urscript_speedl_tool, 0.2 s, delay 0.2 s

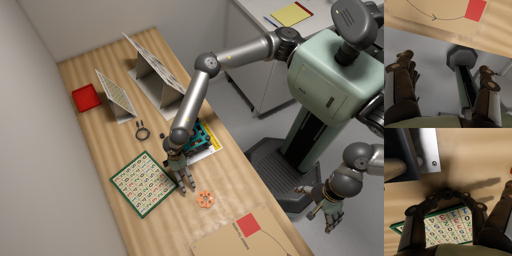R -104 1200 496, 3 100 -4, 46 -5 -88, 21, tips 0 -20 145, 23 103 128, 0 18 148, -23 103 129. L 368 946 255, 0 100 0, -60 0 80, 126, tips 0 76 145, 23 -74 147, 0 -74 147, -23 -74 147. Base. Camera 1222, -3 86 51, 100 4 0

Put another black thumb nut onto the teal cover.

speedl(in_tool([0.004, 0.002, -0.103, 0.05, -0.02, -1.76]), a=5) # right
rq_move(243) # right
set_thumb([0.000, 0.000, 0.000]) # right
set_index([0.000, 0.000, 0.000]) # right
set_middle([0.000, 0.000, 0.000]) # right
set_ring([0.000, 0.000, 0.000]) # right
speedl(in_tool([0.000, 0.000, 0.000, 0.00, 0.00, 0.00]), a=5) # left
rq_move(0) # left
set_thumb([0.000, 0.000, 0.000]) # left
set_index([0.000, 0.000, 0.000]) # left
set_middle([0.000, 0.000, 0.000]) # left
set_ring([0.000, 0.000, 0.000]) # left
set_base([0.000, 0.000, 0.00])
